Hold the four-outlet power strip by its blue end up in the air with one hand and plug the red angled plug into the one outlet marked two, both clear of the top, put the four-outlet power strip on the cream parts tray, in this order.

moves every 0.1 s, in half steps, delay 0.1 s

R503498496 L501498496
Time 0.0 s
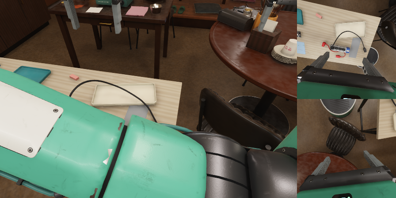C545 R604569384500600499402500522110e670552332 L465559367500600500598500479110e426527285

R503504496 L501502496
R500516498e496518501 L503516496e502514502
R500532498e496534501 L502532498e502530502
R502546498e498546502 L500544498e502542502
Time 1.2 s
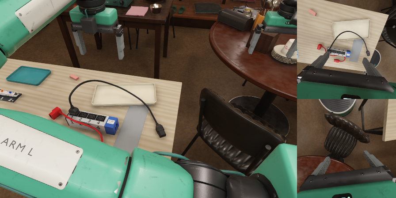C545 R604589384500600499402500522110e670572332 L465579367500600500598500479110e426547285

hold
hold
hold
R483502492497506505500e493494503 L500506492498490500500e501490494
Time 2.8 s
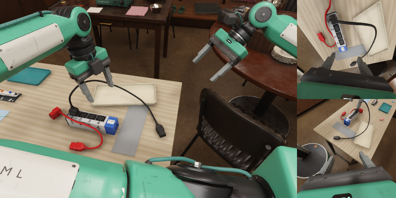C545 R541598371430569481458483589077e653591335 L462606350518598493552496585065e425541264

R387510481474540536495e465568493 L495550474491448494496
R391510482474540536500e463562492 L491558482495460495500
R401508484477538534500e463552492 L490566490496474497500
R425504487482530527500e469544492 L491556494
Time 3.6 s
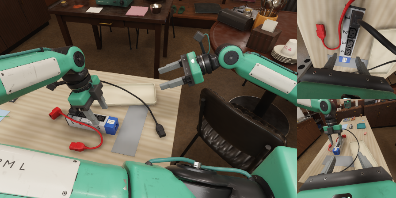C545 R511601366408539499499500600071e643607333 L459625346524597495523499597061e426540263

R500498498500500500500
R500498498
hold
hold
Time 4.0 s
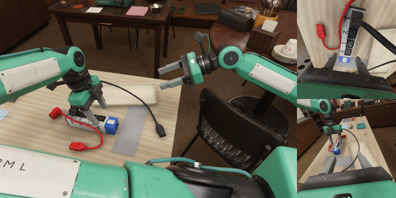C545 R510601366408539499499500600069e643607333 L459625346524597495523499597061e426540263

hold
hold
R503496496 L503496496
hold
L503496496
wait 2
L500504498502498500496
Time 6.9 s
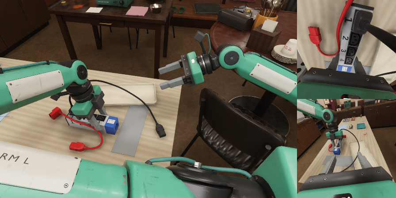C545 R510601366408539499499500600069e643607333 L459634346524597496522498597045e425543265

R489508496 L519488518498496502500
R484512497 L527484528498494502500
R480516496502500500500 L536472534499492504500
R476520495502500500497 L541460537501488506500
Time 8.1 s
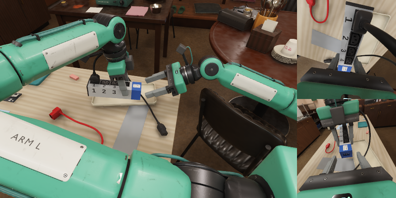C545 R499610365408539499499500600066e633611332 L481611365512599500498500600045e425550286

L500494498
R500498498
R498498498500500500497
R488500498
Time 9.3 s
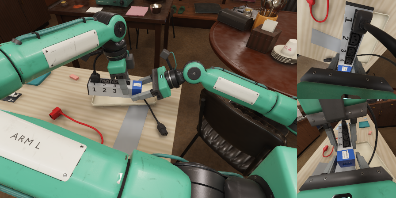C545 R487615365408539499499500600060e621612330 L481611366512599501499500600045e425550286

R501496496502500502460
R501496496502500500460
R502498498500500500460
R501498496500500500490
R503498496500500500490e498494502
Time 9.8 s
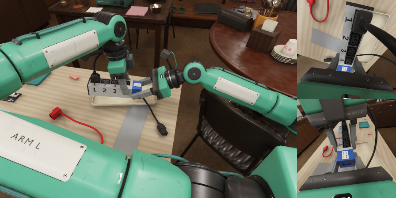C545 R487614365408538499499500600045e621612330 L481611365512599500499500600045e425550286

R503498496500500500490
hold
hold
hold
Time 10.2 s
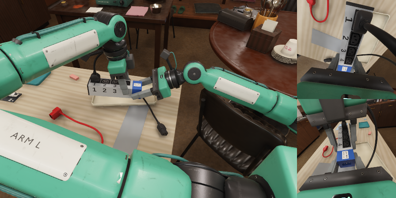C545 R487615365408538499499500600045e621611330 L481611365512599500499500600045e425550286

hold
L502496498500498500517
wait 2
L501498496
L501492496
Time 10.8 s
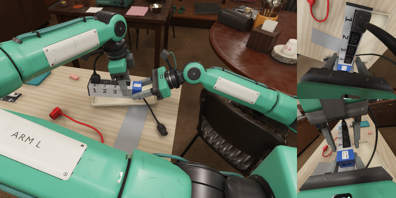C545 R487615365408539499499500600045e621611330 L481611366513599500498500600062e425550286

L503478496
L506460493
L508444489502502502500
L502442470503506505495
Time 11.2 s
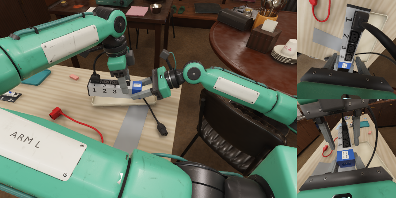C545 R487615365408539499499500600045e621611330 L482605365512599500498500600062e426546285

L495452436502510511500
L476470420503514513495e489502434
L453488421503518517500e492490417
L427508438503520517495e500484412
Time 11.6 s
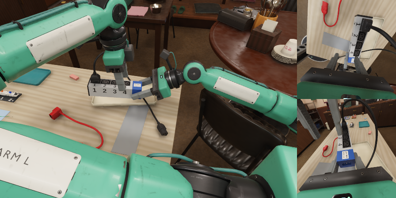C545 R487615365408539499499500600045e621611330 L478596353505600503507497600052e424545271

L401524466502520519500
L385532483504520519494
L380534488504520519500
L382536490504520519495
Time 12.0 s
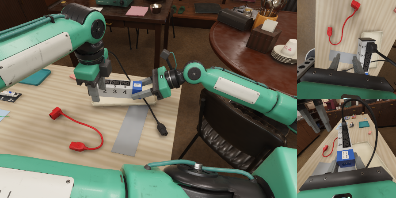C545 R487615365408539499499500600045e621611330 L456602346492600506522496598041e425542255

L385538495504520519500
L396550509504522519500
L410564529506524522500
L428576544506522522496
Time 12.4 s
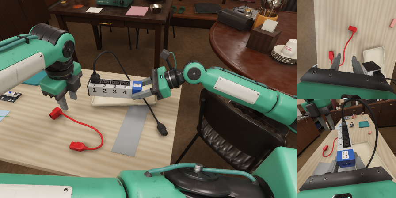C545 R487615365408539499499500600045e621611330 L432612346480597511537497593036e426542251

L445578552504518519500
L462566545503514515500
L481546531
L494526517
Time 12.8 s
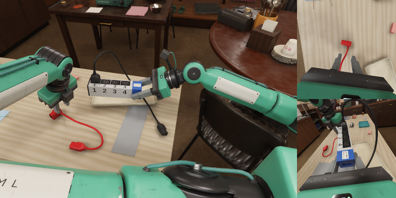C545 R487615365408539499499500600045e621611330 L421627356471594515549501587032e423547260

hold
hold
hold
L495506497498502500497
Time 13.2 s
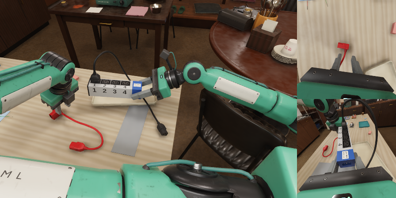C545 R487615365408539499499500600045e621611330 L421629358470594516549500587032e423548261

L490518498496502497496
L486528499495502497500
L484534501496502497500
L489530502
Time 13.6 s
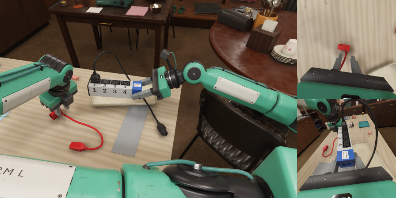C545 R487615365408539499499500600045e621611330 L418634358472595513550502587028e422550264

L494520501498500500500
hold
hold
L502496498502500500472
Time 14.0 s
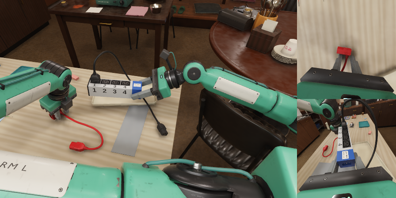C545 R487615365408539499499500600045e621611330 L417638358473596512550503586028e422551265

hold
L500498498
hold
hold
hold
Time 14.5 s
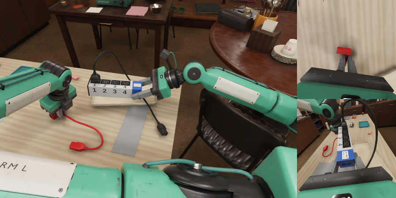C545 R487615365408539499499500600045e621611330 L417638358473595513550503586009e422551265

L501488496
L501478494
L504462491503502496500
L509452487506504493500
L522446482509510484500
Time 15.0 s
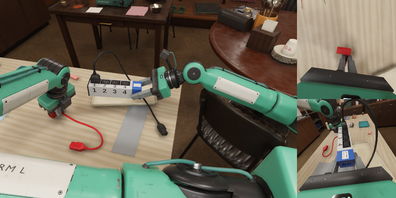C545 R487615365408539499499500600045e621611330 L417633357475596514551501586009e423548261

L533446480515516475500
L541444478519520467500
L548444477522522462500
L548442477522524460500
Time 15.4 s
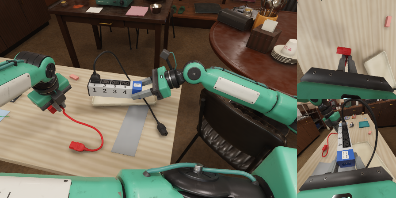C545 R487615365408539499499500600045e621611330 L424622353496596528559480578009e425546246

L548442477524524460500
L551446480524524462500
L553450482522524462500
L554456486522524460500
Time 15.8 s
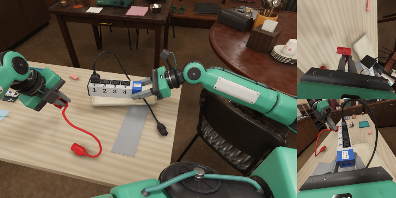C545 R487615365408539499499500600045e621611330 L435610349528586542561450561009e425555233

L557464493522524460500
L556466495522524462500
L556466495522524462500
L557466493524524462500e491568504
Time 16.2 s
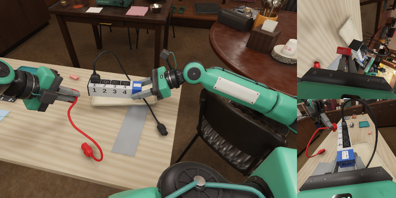C545 R487615365408539499499500600045e621611330 L446603348558566548552425540009e424568229

Re496504497 L555464491524524462500e492582509
Re496504497 L551464490524524462500e493594515
L551464492522524462500e496600522
L550466494522522464500e500600531
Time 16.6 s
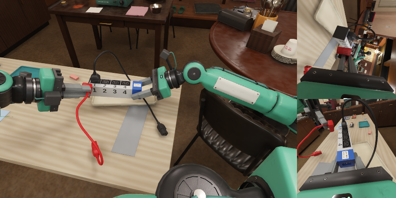C545 R487615365408539499499500600045e621611330 L457596347582537545532407517009e423588231

L545470499519520467500e501588535
L538480514515516475500e499568547
L528490532509510484500e495546554
L519496547506504493500e495536562
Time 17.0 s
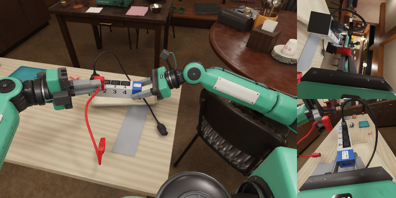C545 R487615365408539499499500600045e621611330 L466592350592512536512401502009e423603241

L514502552e495528562
L510502543500500500500e494510550
L507500528e494494531
L504498511e497494516
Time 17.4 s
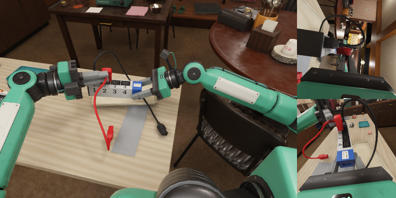C545 R487615365408539499499500600045e621611330 L469593360593510535510401500009e421606251

L502498500
hold
hold
hold
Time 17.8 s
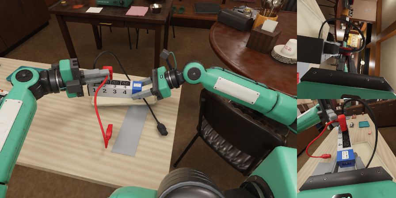C545 R487615365408539499499500600045e621611330 L469593361593510535510401500009e421606251

hold
hold
hold
hold
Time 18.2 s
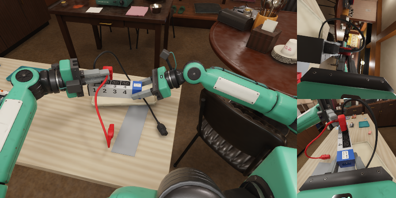C545 R487615365408539499499500600045e621611330 L469593361593510535510401500009e421606251

hold
hold
hold
hold
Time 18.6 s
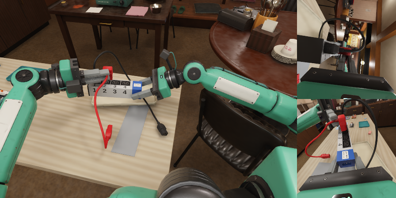C545 R487615365408539499499500600045e621611330 L469593361593510535510401500009e421606251

hold
hold
hold
hold
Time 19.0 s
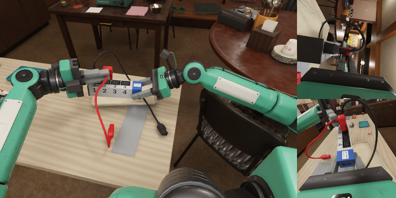C545 R487615365408539499499500600045e621611330 L469593361593510535510401500009e421606251

hold
hold
hold
hold
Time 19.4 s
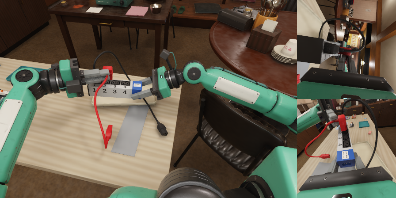C545 R487615365408539499499500600045e621611330 L469593361593510535510401500009e421606251

hold
hold
hold
hold
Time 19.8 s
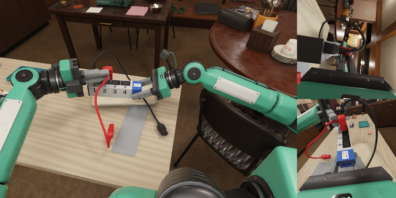C545 R487615365408539499499500600045e621611330 L469593361593510535510401500009e421606251

hold
hold
hold
hold
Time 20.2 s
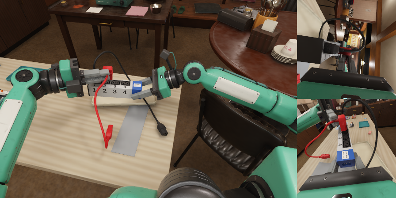C545 R487615365408539499499500600045e621611330 L469593361593510535510401500009e421606251

L494502499500506500500
L486508499498512500500
L484514501498510498500
L488514500498506498500
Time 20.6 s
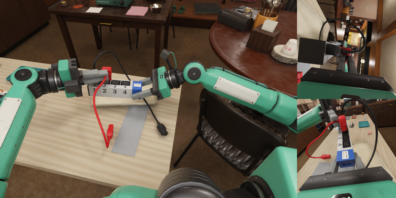C545 R487615365408539499499500600045e621611330 L466594361595510530510400501009e421604254

L496506497500504500500
hold
hold
hold
